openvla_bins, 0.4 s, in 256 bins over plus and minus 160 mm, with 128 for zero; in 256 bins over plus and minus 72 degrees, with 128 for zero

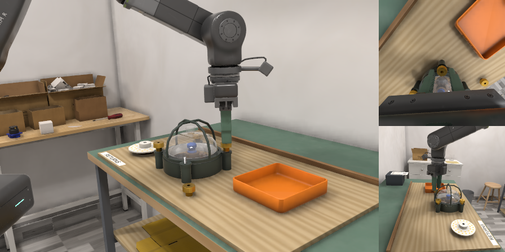R 82 21 768, 5 97 24, -7 24 -97, 31. Camera 298, -5 -97 -24

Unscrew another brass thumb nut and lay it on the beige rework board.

128 134 130 131 171 139 1
